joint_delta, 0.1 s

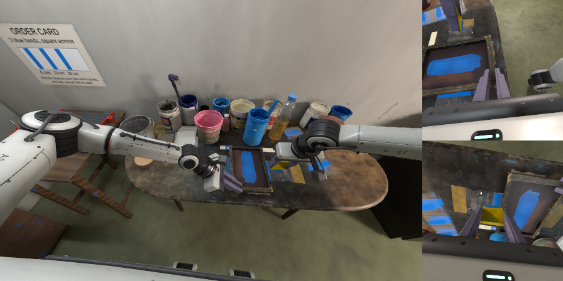R joints 97 50 -117 111 -110 61 -114, 491 -236 103, 29 0 -96, -2 100 0, 51. L joints 78 26 -114 99 88 -22 160, 403 -75 55, 3 -68 -74, -100 -4 0, 14. Torso joints 342. Base. Head 6 47. Camera 149 8 591, 68 7 -73, 10 -100 0

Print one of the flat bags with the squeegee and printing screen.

R506552490592470525537490 L493579508532553488404486 B500500500 E501500
